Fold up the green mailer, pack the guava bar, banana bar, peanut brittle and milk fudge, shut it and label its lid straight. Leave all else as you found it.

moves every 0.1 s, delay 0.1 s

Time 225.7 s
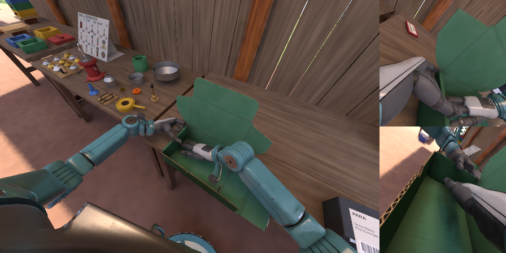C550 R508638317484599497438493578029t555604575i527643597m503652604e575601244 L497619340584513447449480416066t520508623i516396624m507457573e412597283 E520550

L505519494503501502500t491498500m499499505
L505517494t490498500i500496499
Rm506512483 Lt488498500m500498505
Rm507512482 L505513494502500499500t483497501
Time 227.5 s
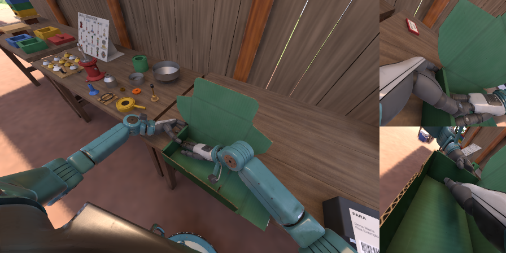C550 R508639317485599496438494578029t555604575i527643597m504653603e575601245 L497622341582518445449478417072t531513621i515394623m506456574e412596284 E520550

Rm507508485 Lt477492502
Rm507511480 Lt476492502
Rm507511480 Lm501499504
Rm507513479
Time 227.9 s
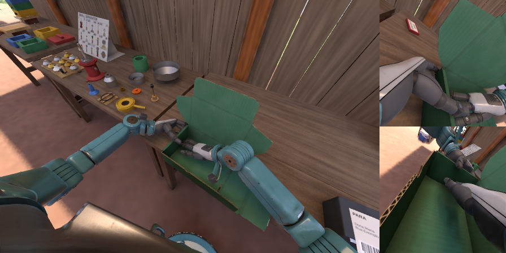C550 R508638318485599496438494578029t555604575i527643597m504651601e575601245 L497622341582518445449477417074t530514622i515394623m506456574e412596284 E520550

Rm507511484
hold
Rm507511486 Lt478490501
Rm507511487
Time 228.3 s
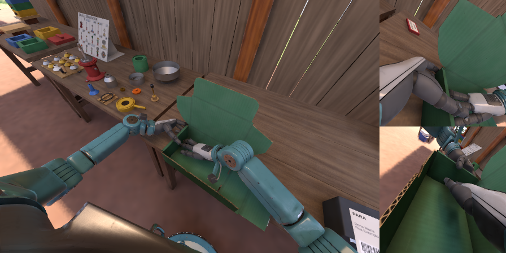C550 R508638318485599496438494578029t555604575i527643597m504652599e575601245 L497622341582518446450477417075t528515622i515394623m507456574e412596284 E520550

Lt478491501m499500503
Rm507511487 Lt479492501
hold
Rm507511486
Rm507513483 Lt480492501
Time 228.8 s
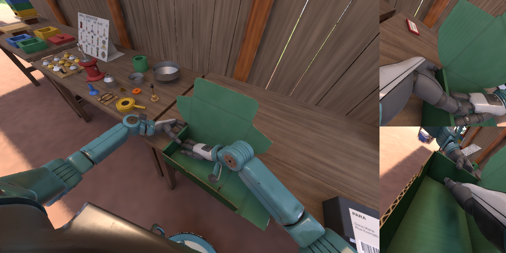C550 R508638318485599496438494578029t555604575i527643597m504652602e575601245 L497622341582518446450478416072t529512622i515394623m506456575e412596284 E520550

Rm507512484 Lm500501502
Rm507511484
Rm507510486
Rm507511485
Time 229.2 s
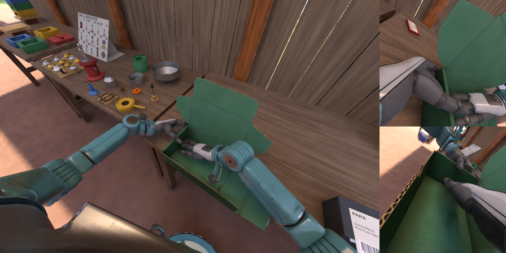C550 R508638317485599496438493578029t555604575i527643597m505653602e575602245 L497622341582518446450478416070t530511623i515394623m506456574e412596284 E520550

Rm507510486
Rm506511484
Rm506510486 Lm500501502
R496497502m506509487
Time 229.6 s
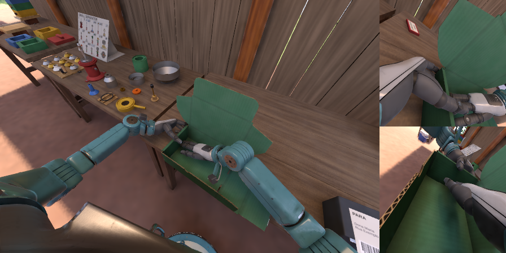C550 R508638318485599496438493578029t555604575i527643597m505652604e575602245 L497622341582518446450478416070t530510623i515394623m506456574e412596284 E520550

R502493494501500500500m506510485
R510488485501503500500m506512482 L505511494
R518483482501503501500m504509485 L505504494
R522481484m498499501 L504495496t479494501m500501501
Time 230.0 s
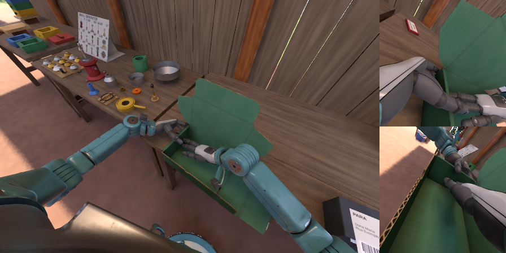C550 R511635313484599498441492580034t555604575i527643597m510663589e577602242 L497622340582518446449478417068t530509623i515394623m506457575e412597284 E520550

R522480485501499501500m495494509 L502488498t481494501
R520480486m495493511 L501484499501500498500t484495500m500501500
R513487490m497495507 L496490504493502499500t489496499
R505495496500500500500m498495507 L489499511485504502500t499503499m500500499
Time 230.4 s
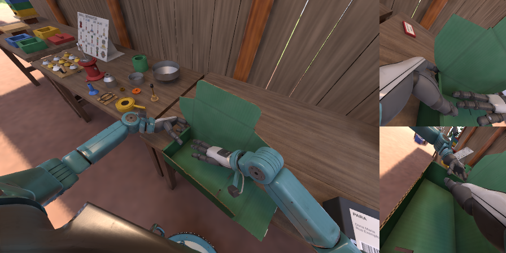C550 R519627307483598500441490580032t555604575i527643597m506658595e586602235 L498617339582518445449478417063t510504624i515394623m506458576e409595283 E520550

L476503520488502504500t506508499m500499499
L464501526497498505500t509509500
Rm500499501 L457498526504497504500t507505500m500499499e488484509
L455495522509498502500t503503500
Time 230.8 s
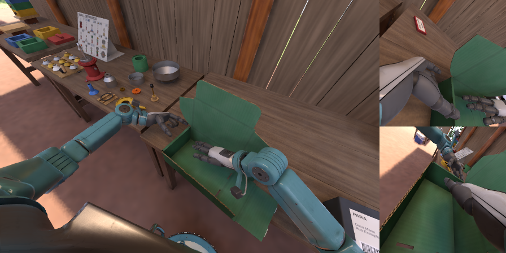C550 R520626306483598500441490580030t555604575i527643597m504653602e587601235 L486616347580515442450465421070t513511623i516394623m506457575e409591289 E520550

L455489509512499501500t501501500
L457484495513499501500
L461479481514499502500
L467477473513499502500
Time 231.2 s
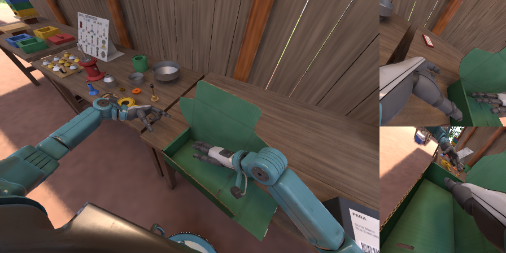C550 R520626307483598500441490580030t555604575i527643597m504653602e587601235 L470612350581525447452476416072t515513623i516394623m506457574e400586287 E520550

L481484479509500501500
L494494491
R500501501
hold
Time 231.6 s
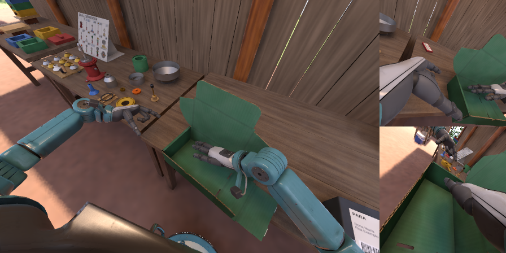C550 R520626307483598500441490580030t555604575i527643597m504653602e587601235 L461606343581533451453487413072t515512623i516394623m506457574e389581277 E520550

L500500500
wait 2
L500500500
L500500499
hold
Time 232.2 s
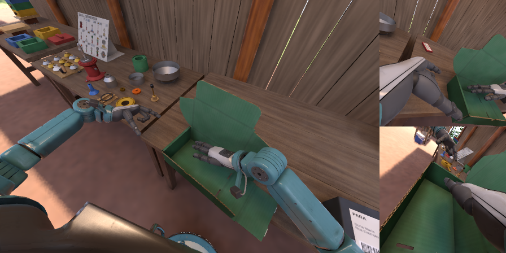C550 R520626307483598500441490580030t555604575i527643597m504653602e587601235 L461606343581533451452486413072t515512623i516394623m506457574e389581277 E520550

hold
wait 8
R515493480497509507500 L517498492511513507500
R531486461494518513500 L534496483523527513500
R540484452492521517500 L542494477529534516500
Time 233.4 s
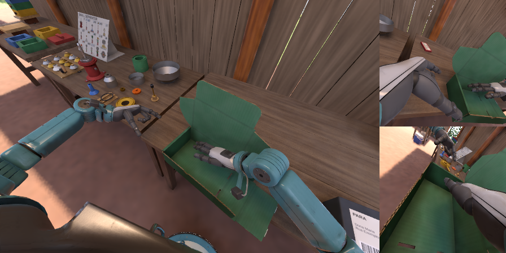C550 R520626306482598500442490581030t555604575i527643597m504653602e589602231 L461606342579534450451487414072t515512623i516394623m506457574e390581279 E520550

R540483453489520519500 L541496477529535516500
R538483456485519521500 L540497477529535515500
R537484461483517521500e528475446 L540497476529534515500
R533485469483513518500e523474459 L541497474529534514500
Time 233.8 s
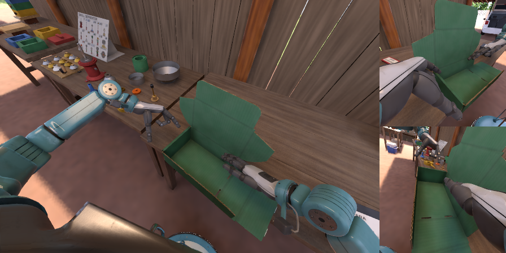C550 R537617284453588495475493597030t555604575i527643597m504653602e602598204 L479606331533576444413502451072t515512623i516394623m506457574e398580292 E520550

R527487476484511515500e519474470 L540498474528534514500
R524488482485511513500e516475476 L538498474528535514500
R525488485485512512500e514477479 L535499474527532512500
R527489490484515512500e511479482 L522499483518520507500
